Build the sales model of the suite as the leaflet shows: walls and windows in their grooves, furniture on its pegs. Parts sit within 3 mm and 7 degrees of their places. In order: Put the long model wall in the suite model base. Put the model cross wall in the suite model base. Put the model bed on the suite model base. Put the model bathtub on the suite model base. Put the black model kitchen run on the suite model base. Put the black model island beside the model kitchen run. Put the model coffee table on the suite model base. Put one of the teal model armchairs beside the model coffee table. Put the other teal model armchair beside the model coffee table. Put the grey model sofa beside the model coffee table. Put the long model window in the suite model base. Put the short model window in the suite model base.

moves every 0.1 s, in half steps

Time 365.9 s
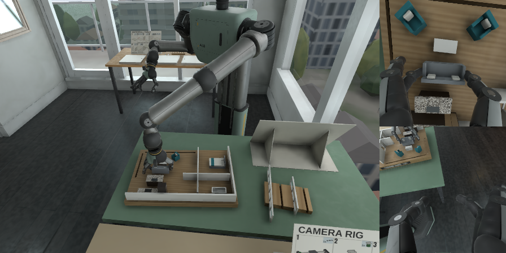C537 R433660569485571431402501522056t500463645i523598633m500536647r477600632e506619655 L462697438501597523600500497078t500551645i523420645m500455647r477422645e519594459

L504490499499500501500
L503492497497500500500
L503496500497500500500
L501500501
L504504502
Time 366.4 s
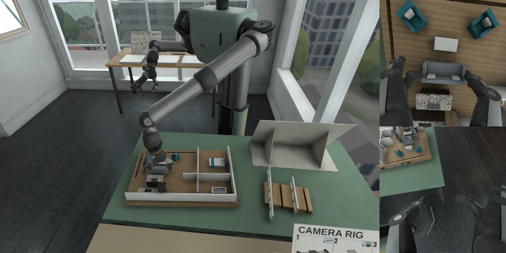C537 R434660568485571431402501522056t500463645i523598633m500536647r477600632e506618655 L462697437501598521600500497078t500551645i523420645m500455647r477422645e519593458

L504506502
L504506499
L504508502
L504508502
L504506502
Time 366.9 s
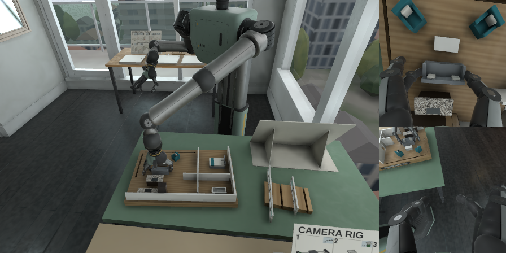C537 R434660568485571431402501522056t500463645i523598633m500536647r477600632e506618655 L462699437501598521600500497078t500551645i523420645m500455647r477422645e518595461

L504504502
hold
hold
L504498502
hold
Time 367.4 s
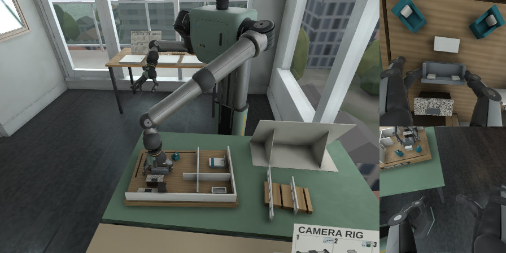C537 R433660568485571431402501522056t500463645i523598633m500536647r477600632e506619655 L462699437501598521600500497078t500551645i523420645m500455647r477422645e518596461

hold
hold
L504498502
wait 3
Lt500483499m500525497
L504500502t500492500m500512500
L504502502t500501500m500500501
L504502502m500499500
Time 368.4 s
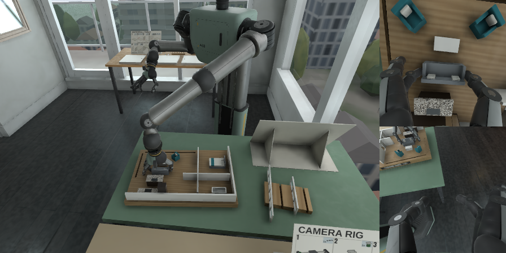C537 R434660569485571431402501522056t500463645i523598633m500536647r477600632e506618655 L462699437501598521600500497081t500552645i523420645m500453647r477422645e518596461

Lt500501500
Lm500500499
Lt500502501m500499500
Lt500504501m500497500
Lt500504501
Lt500504500i500491495m500496500r500491495
Lt500504500i500487492m500493500r500486492
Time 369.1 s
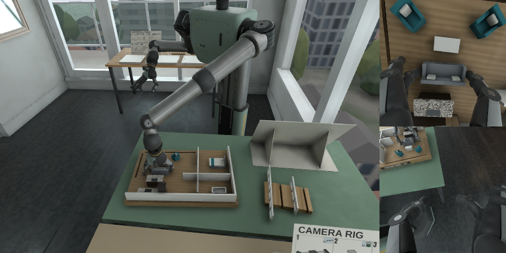C537 R434660568485571431402501522056t500463645i523598633m500536647r477600632e506618655 L462700437501598521600500497090t500557646i523419644m500450647r477421645e518596461

Lt500504499i500483489r500486492
Lt500503499i500487491r500487491
Li500489492r500488491
Lt500499500
L506490500r500494495
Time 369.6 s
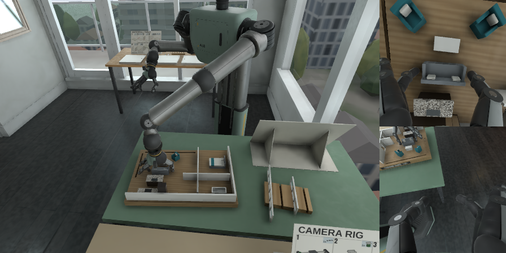C537 R434660568485571431402501522056t500463645i523598633m500536647r477600632e506618655 L462700437501598521600500497099t500561645i523400632m500444647r477402633e518596461

L506482500t500498500i500498498
L506478500
L504474502t500499500r500499499
L504478502
hold
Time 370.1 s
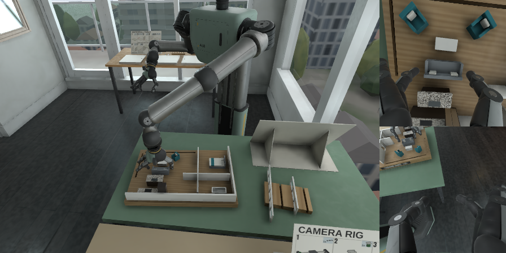C537 R434660568485571431402501522056t500463645i523598633m500536647r477600632e506618655 L461694437500598521600500497097t500559645i523398629m500444647r477398629e520592456

hold
L506490503
L506480503
L506470500
L504468502
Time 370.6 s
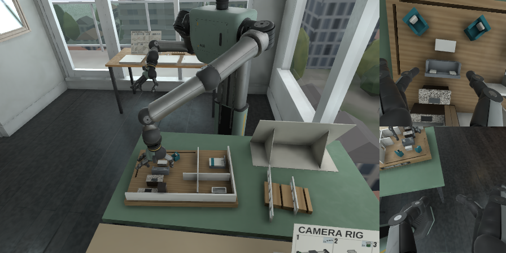C537 R433660568485571431402501522056t500463645i523598633m500536647r477600632e506618655 L462691437500598521600500496097t500559645i523398629m500444647r477398629e522589452

L504474502
L504482502
L503490500
hold
L504498502
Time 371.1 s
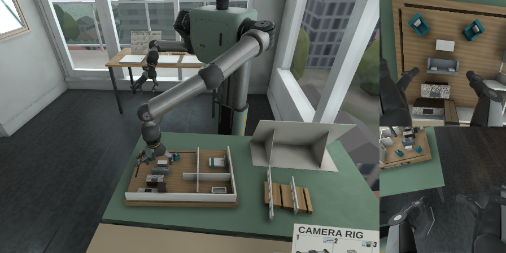C537 R433660568485571431402501522056t500463645i523598633m500536647r477600632e506618655 L461687437500598521600500497097t500559645i523398629m500444647r477398629e524587450

hold
hold
Lt500502500i500504503m500497500r500504503
Lt500508501i500513510m500491501r500513510
Lt500512501i500522514m500486500r500522514
Lt500515500i500524514m500490501r500524514
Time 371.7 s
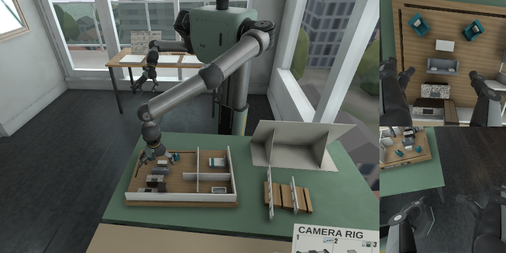C537 R433660568485571431402501522056t500463645i523598633m500536647r477600632e506618655 L462687437500598521600500496117t500567646i523413640m500433647r477413640e524587450

Lt500510499m500491499
Lt500506499
Lr500504502
hold
L507498502t500498500i500503501m500502500r500503501
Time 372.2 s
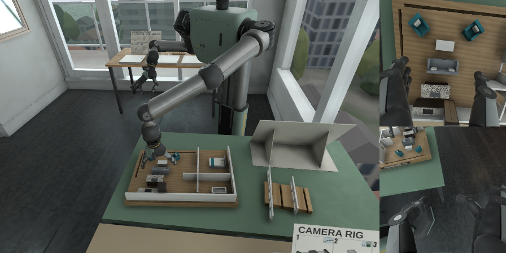C537 R434660568485571431402501522056t500463645i523598633m500536647r477600632e506618655 L462687437500598521600500496126t500576645i523425646m500427647r477426646e524587450

L523496498t500494500i500506500m500505500r500506500
L541494492497502500500t500491500i500509500m500509500r500509500
L563492486493502501500t500490500i500510500m500510500r500510500
L579488486494504503500t500490500i500510500m500510500r500510500
L593486481493506504500t500492500i500511500m500510500r500511500
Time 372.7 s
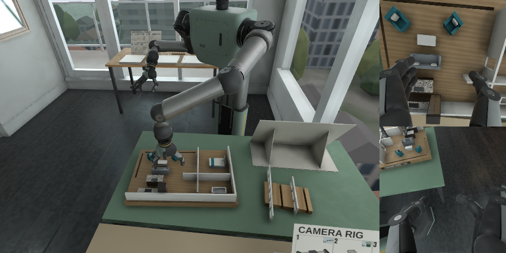C537 R433660568485571431402501522056t500463645i523598633m500536647r477600632e506618655 L474685434500599517600501494108t500564646i523438647m500439647r477438647e540585436

L600486480491506502500t500494500i500511500m500511500r500511500
L604486481491504502500t500494499i500511500m500511500r500511500
L602488481491506502500t500494499i500511500m500511500r500511500
L603490480491506502500t500493499i500511500m500511500r500511500
L603490480491506502500t500492500i500511500m500512500r500512500e600480480
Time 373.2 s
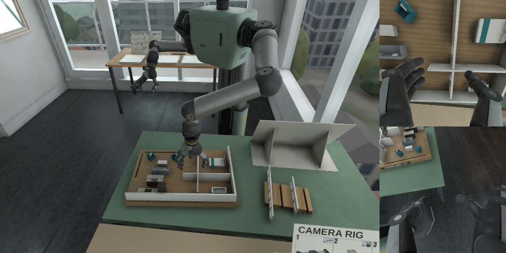C537 R434660568485571431402501522056t500463645i523598633m500536647r477600632e506618655 L504682427497600507599504489080t500554645i523456647m500456647r477456647e570581423

L606490480490504504500t500491500i500512500m500512500r500512500e603476485
L603490480490504504500t500490500i500512500m500512500r500512500e602482494
L606490480491506502500t500490500i500512500m500512500r500512500
L602490478491506502500t500490500i500512500m500512500r500512500
L604492478490504504500t500490500i500512500m500512500r500512500
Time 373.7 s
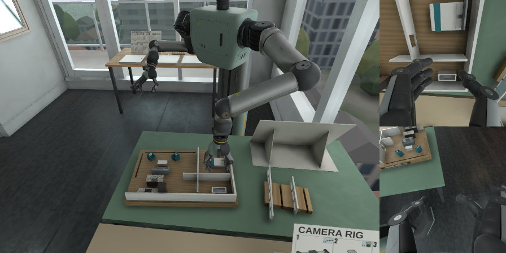C537 R434660568485571431402501522056t500463645i523598633m500536647r477600632e506619655 L532680421493600497598506483050t500541645i523473647m500474647r477474647e600576422

L603494480490504504500t500489500i500506500m500506500r500506500
L604496481490506504500t500488500i500506500m500505500r500506500
L602496481490506504500t500488500
L604498478490504504500t500488500
L603500480490504504500t500498499i500503499m500503499r500502499
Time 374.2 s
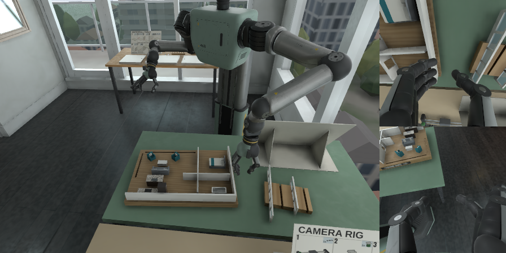C537 R434660568485571431402501522056t500463645i523598633m500536647r477600632e506619655 L560679414489599488597508478028t500526645i523480647m500480647r477481647e629573433

L604502481490504504500t500494498i500505499m500505499r500504499
L602504481491504505500t500497500i500501500m500501500r500499500
L596512481491506505500t500496500i500499500m500499500r500499500
L587518483491504502500t500499500
L563526489494502503500t500496498i500502499m500502499r500502499
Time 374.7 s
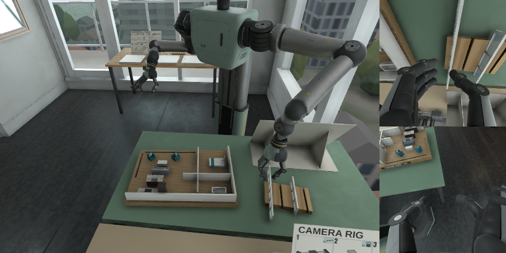C537 R434660568485571431402500522056t500463645i523598633m500536647r477600632e506619655 L583682408485597481596510474023t500523645i523482646m500482646r477481646e649568449

L537532493496502501500t500499500i500499500m500499500r500499500
L519530497t500499500i500501500m500501500r500501500
L503522500t500495499i500502499m500502499r500502499
L500516503t500490497i500505499m500505499r500505499
L500512503t500490497r500505499
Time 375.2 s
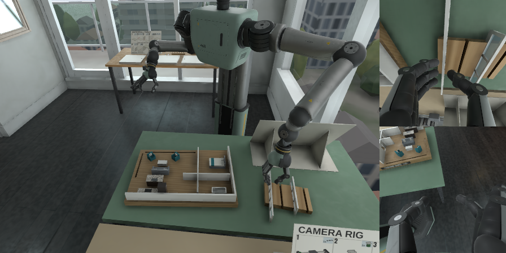C537 R434660568485571431402500522056t500463645i523598633m500536647r477600632e506619655 L588690407484597479596510473013t500516643i523485645m500485645r477485645e649569449

L500506503t500503502i500497501m500497501r500497501
L500502503
hold
hold
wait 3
L499498501
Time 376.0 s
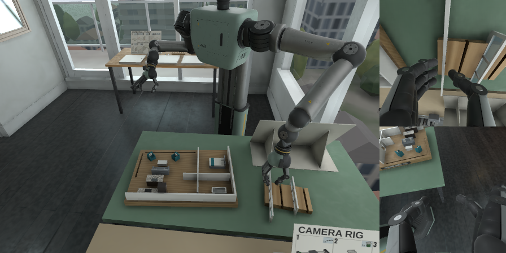C537 R434660568485571431402500522056t500463645i523598633m500536647r477600632e506619655 L588691407484597479596510473021t500520645i523481646m500481646r477481646e649569448

L496498501
hold
hold
hold
L497512500t500497500i500503500m500503500r500502500
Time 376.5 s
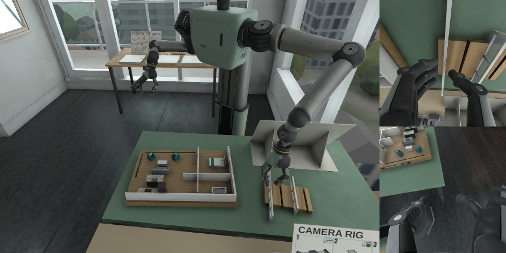C537 R434660568485571431402500522056t500463645i523598633m500536647r477600632e506619655 L588691407484597479596510473021t500520645i523481646m500481646r477481646e648569448

L494524500t500496499i500501500m500501500r500501500
L496534501t500489497i500505499m500505499r500505499
L499540501t500499500i500501500m500501500r500502500
L501534501t500495498i500503499m500503499r500502499
L501520501499500501500t500504502i500499501m500500501r500500501
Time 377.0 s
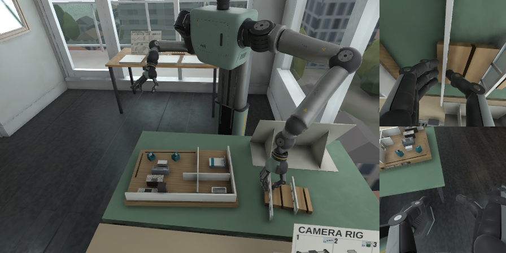C537 R434660568485571431402500522056t500463645i523598633m500536647r477600632e506619655 L587700407484597480596510473013t500515644i523485646m500485646r477484646e644573444

L500508503t500503501
Lm500499501
hold
L501498501
Lt500498500i500503500m500502500r500502500
Lt500495500i500506500m500506500r500506500
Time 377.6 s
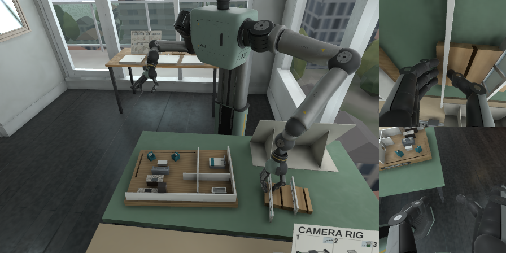C537 R434660568485571431402500522056t500463645i523598633m500536647r477600632e506619655 L587701407484596479596510473014t500517645i523485647m500485647r477485647e643573443

hold
Lt500495500i500506500m500506500r500506500
Lt500495500i500506499m500506499r500506499
Lt500495500i500506499m500506499r500506499
Lt500495500i500505500m500505500r500505500
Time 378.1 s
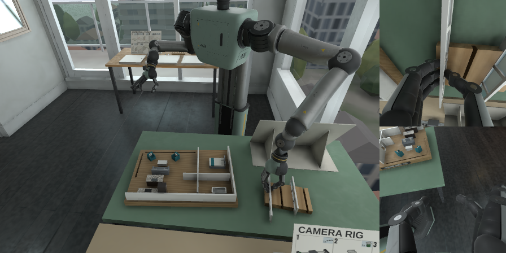C537 R434660568485571431402500522056t500463645i523598633m500536647r477600632e506619655 L587701407484596479596510473000t500511645i523493646m500493647r477493647e643573443

Lt500495498i500502499m500502499r500502499
Lt500485491i500507496m500507496r500507496
Lt500475484i500512493m500513493r500513493
Lt500473483i500514493m500514493r500514493
L500494503m500514493r500515493
